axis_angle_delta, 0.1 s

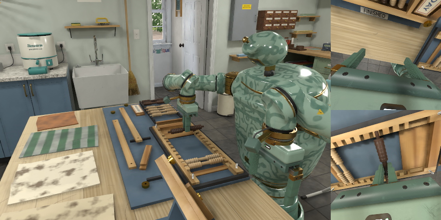R 413 -115 965, 0 -1 -100, 0 -100 1, 11. L 415 378 1040, 0 0 -100, 0 -100 0, 110. Base. Camera 803 748 1420, -30 -88 -37, -94 33 -1

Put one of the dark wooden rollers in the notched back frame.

right position: 0.2 5.7 0.0; rotation: 0.94 -0.34 -0.02 0.4; gripper: 0.0
left position: 0.0 0.0 0.0; rotation: -1.00 -0.02 -0.03 0.1
base: 0.0 0.0 0.0
